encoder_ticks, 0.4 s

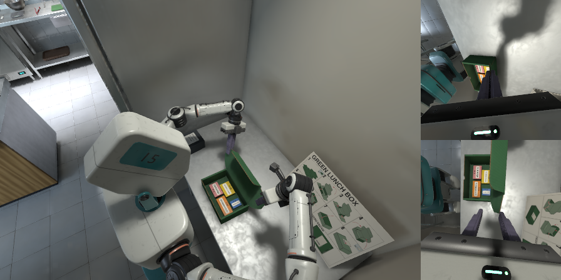R joints 133 46 -121 96 133 -81 -34, 442 -194 253, -6 28 -96, 96 -25 -13, 48. L joints 95 21 -91 50 121 -105 -60, 513 129 171, -40 -30 -87, 92 -13 -38, 2. Torso joints 401. Base. Camera 106 -349 1066, 32 53 -78, 82 -57 -4
3566,2573,666,3143,3563,1122,1660,48,3133,2288,1017,2619,3426,848,1368,2,401,0,0,2048

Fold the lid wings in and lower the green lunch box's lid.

3376,2619,682,3025,3604,1082,1526,48,3132,2290,1017,2623,3425,849,1369,0,402,0,0,2048
